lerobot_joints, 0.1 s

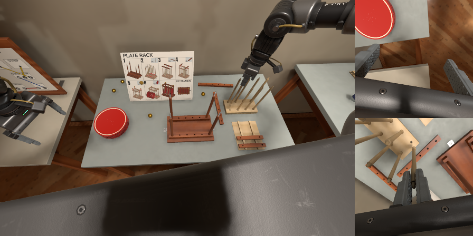R joints 104 48 -124 94 -66 7 84, 526 -415 1057, 1 0 -100, -77 63 0, 9. L joints 119 59 -122 129 -75 7 -143, 401 380 1133, 0 0 -100, -87 50 0, 110. Torso joints 897. Base. Head -11 61. Camera 113 -13 1574, 47 -9 -88, -18 -98 0
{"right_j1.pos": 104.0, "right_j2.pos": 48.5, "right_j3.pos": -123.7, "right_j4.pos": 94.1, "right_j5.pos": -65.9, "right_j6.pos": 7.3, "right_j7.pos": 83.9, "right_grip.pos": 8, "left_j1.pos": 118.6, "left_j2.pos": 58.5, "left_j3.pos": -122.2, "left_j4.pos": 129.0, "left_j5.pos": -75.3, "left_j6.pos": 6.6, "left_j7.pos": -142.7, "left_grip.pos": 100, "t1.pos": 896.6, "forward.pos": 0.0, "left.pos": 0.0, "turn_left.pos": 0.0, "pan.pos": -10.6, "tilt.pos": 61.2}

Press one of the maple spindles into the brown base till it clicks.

{"right_j1.pos": 102.9, "right_j2.pos": 43.2, "right_j3.pos": -120.7, "right_j4.pos": 95.8, "right_j5.pos": -67.4, "right_j6.pos": 7.1, "right_j7.pos": 90.7, "right_grip.pos": 0, "left_j1.pos": 118.6, "left_j2.pos": 58.5, "left_j3.pos": -122.2, "left_j4.pos": 128.9, "left_j5.pos": -75.3, "left_j6.pos": 6.7, "left_j7.pos": -142.9, "left_grip.pos": 100, "t1.pos": 896.4, "forward.pos": 0.1, "left.pos": 0.0, "turn_left.pos": 0.0, "pan.pos": -10.6, "tilt.pos": 61.2}
